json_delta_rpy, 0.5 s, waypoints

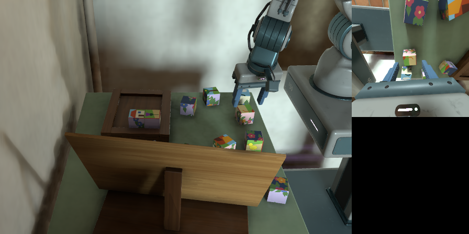R 347 79 72, 5 -26 -96, 99 14 1, 62. Camera 614 897 612, -7 -81 -58, -100 7 3

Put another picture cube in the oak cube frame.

{"arm": {"position": {"x": 0.4, "y": -4.3, "z": -37.2}, "rotation": {"roll": 0.1, "pitch": 0.2, "yaw": 0.2}}}
